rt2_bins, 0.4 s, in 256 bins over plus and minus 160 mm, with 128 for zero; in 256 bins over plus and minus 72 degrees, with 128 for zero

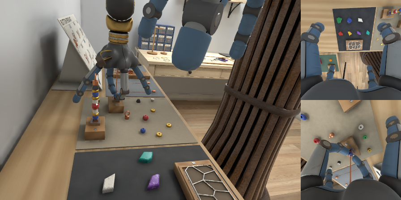R 690 -124 46, 0 0 -100, -9 -100 0, 20, tips 0 -20 162, 128 0 171, 0 20 162, -128 0 171. L 753 278 292, 11 -4 -99, 38 -92 8, 195, tips 0 110 179, 110 0 179, 0 -110 179, -110 0 179. Camera 952 411 319, -55 -72 -42, -82 56 12

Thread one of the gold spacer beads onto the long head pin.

0 128 128 157 128 128 128 224 128 127 128 137 128 121 128 129 128 118 128 121 128 128 128 128 128 128 0 128 128 128 128 128 128 128 128 128 128 128 128
